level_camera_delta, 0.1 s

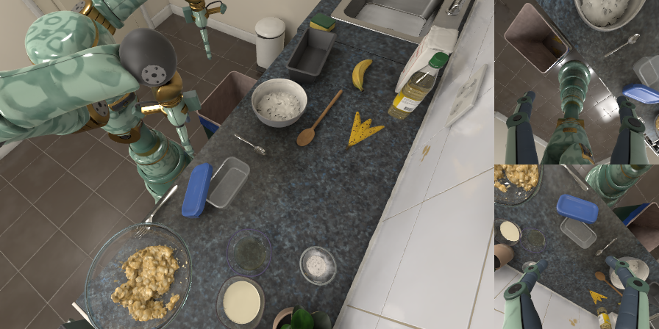R -138 373 250, 0 100 0, -20 0 98, 63, tips 0 -37 97, 0 37 97. L -140 427 578, 0 100 0, 20 0 -98, 83, tips 0 50 96, 0 -49 97. Camera 716, -6 90 44, 100 7 0

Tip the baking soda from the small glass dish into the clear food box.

R499500501500500500485t500504500i500489500 L499500500500500500500
